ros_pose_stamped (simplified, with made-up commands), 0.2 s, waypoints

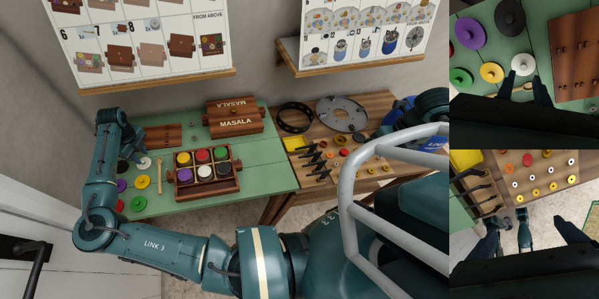R 320 -201 153, 0 0 -100, 0 -100 0, 110. L 433 569 61, 0 -1 -100, 92 -40 1, 34. Base. Camera 33 263 686, 54 -1 -84, -6 -100 -3
right_pose: {position: {x: 0.3202, y: -0.2010, z: 0.1535}, orientation: {x: -1.000, y: 0.000, z: 0.000, w: 0.000}}
right_gripper: {position: 0.1100}
left_pose: {position: {x: 0.4326, y: 0.5688, z: 0.0607}, orientation: {x: 0.837, y: 0.547, z: -0.001, w: 0.006}}
left_gripper: {position: 0.0339}
base: {forward: 0.0000, left: 0.0000, turn_left: 0.000}

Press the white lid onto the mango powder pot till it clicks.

right_pose: {position: {x: 0.3202, y: -0.2011, z: 0.1535}, orientation: {x: -1.000, y: 0.000, z: 0.000, w: 0.000}}
left_pose: {position: {x: 0.4336, y: 0.5748, z: 0.0517}, orientation: {x: 0.838, y: 0.546, z: 0.001, w: 0.003}}
base: {forward: -0.0001, left: 0.0000, turn_left: 0.000}
